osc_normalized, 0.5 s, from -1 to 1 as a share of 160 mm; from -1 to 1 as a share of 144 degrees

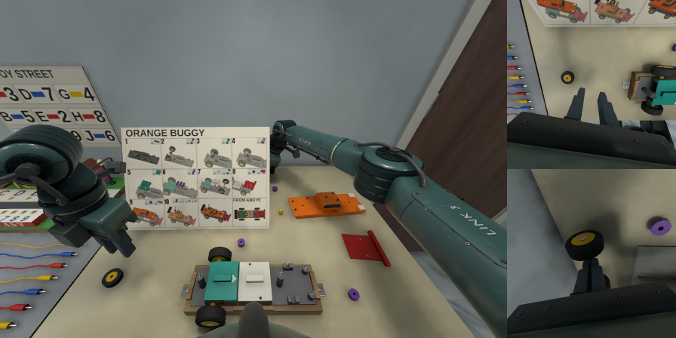R 695 -34 50, 33 31 -89, -93 -4 -35, 4. L 300 260 128, 0 -1 -100, -22 -98 1, 25. Base. Head 0 35. Camera 118 0 442, 82 0 -57, 0 -100 0

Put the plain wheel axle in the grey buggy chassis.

[-0.213, -0.402, 0.469, -0.024, 0.013, 0.076, 1.00, 0.000, 0.000, 0.000, 0.000, 0.000, 0.000, 0.55, 0.000, 0.000, 0.000, 0.000, 0.000]
